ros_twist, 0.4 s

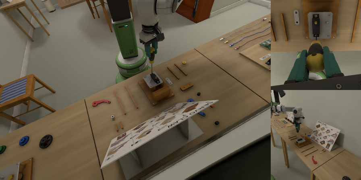R 630 149 236, 0 0 -100, 47 -89 0, 31. Base. Camera 1143 67 648, -58 -6 -81, 11 98 -15

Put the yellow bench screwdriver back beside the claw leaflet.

twist: {linear: {x: 0.054, y: -0.071, z: 0.107}, angular: {x: 0.03, y: -0.07, z: -0.02}}
gripper: {position: 0.022}
cmd_vel: {linear: {x: 0.000, y: 0.000}, angular: {z: 0.000}}
